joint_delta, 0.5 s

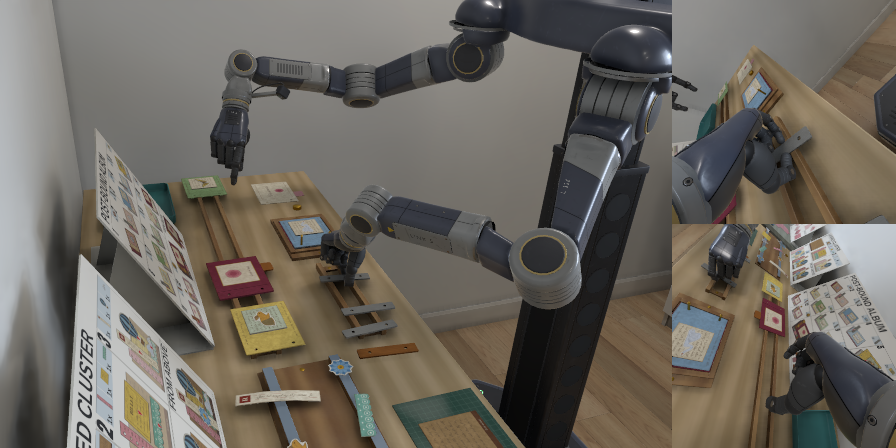R joints 49 70 -62 53 92 -84 -74, 586 -323 142, 5 -1 -100, 35 94 1, 45, tips 15 5 124, 15 88 125, 6 44 74, -10 40 66, -21 39 59. L joints 30 52 -89 84 76 -56 -55, 433 -27 10, 14 -3 -99, 15 99 -1, 7, tips 18 -31 106, 18 -62 107, 7 -44 65, -10 -41 58, -21 -41 53. Torso joints 590. Base. Camera 815 923 639, -32 -84 -44, -94 33 4

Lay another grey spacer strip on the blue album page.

R501500500501500500500501t500499500m500500499r500500500l500500500 L501516512523501480522493t500495498i501505498m500499498r499499498l500499498 B500500500
